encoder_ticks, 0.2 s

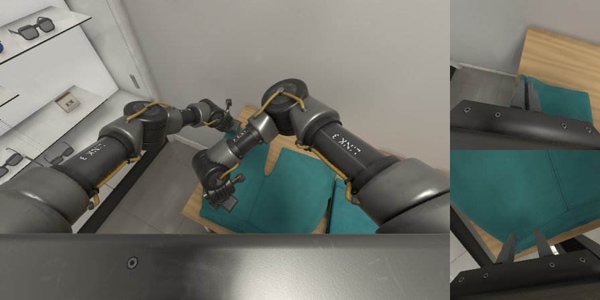R joints 77 -14 -122 106 -70 -23 70, 309 10 79, 8 -4 -100, -63 -78 -2, 36. L joints 67 -4 -108 45 -27 -20 -73, 697 -40 72, 55 -27 -79, -43 -90 0, 4. Torso joints 876. Base. Head 0 58. Camera 119 0 757, 53 0 -85, 0 -100 0
2920,1893,655,3254,1255,1783,2840,36,2812,1999,823,2556,1742,1826,1222,4,876,0,0,2048,2049,2708

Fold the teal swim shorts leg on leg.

2900,1849,644,3208,1268,1787,2756,36,2812,1999,822,2556,1743,1826,1221,0,876,0,0,2048,2049,2707
